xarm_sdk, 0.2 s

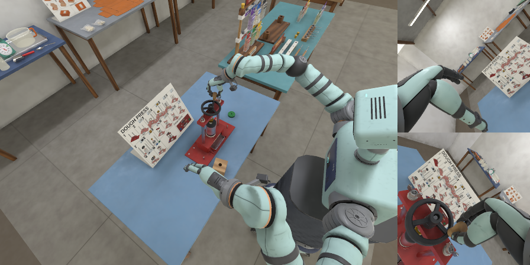R 677 -136 366, 0 1 -100, 100 6 0, 16, tips 13 23 104, 18 52 106, 4 52 105. L 547 313 500, 40 -9 -91, -89 19 -41, 81, tips 13 10 103, 18 -89 104, 3 -89 105. Base. Camera 459 478 1019, 26 -49 -83, -92 -40 -5
right.set_servo_cartesian([676.7, -135.7, 366.0, -179.9, -0.5, 93.2])
right.set_gripper_position(170)
right.move_thumb(13.0, 23.3, 104.4)
right.move_index(18.1, 51.6, 105.7)
right.move_middle(3.6, 52.3, 104.9)
left.set_servo_cartesian([546.7, 313.4, 499.7, -155.9, -0.1, -102.1])
left.set_gripper_position(850)
left.move_thumb(12.9, 10.4, 103.2)
left.move_index(18.1, -89.3, 104.1)
left.move_middle(3.4, -89.2, 105.2)
base.move(0.0, 0.0, 0.0)

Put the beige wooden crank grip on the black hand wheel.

right.set_servo_cartesian([677.2, -134.8, 362.6, -179.9, -0.5, 93.2])
right.set_gripper_position(15)
right.move_thumb(14.8, 39.6, 99.5)
right.move_index(17.1, 39.5, 101.8)
right.move_middle(3.8, 48.0, 103.2)
left.set_servo_cartesian([546.5, 313.4, 499.7, -155.9, -0.1, -102.1])
left.set_gripper_position(849)
left.move_thumb(13.1, 10.2, 103.4)
left.move_index(18.0, -89.4, 104.6)
left.move_middle(3.5, -89.4, 105.2)
base.move(0.1, -0.2, 0.0)
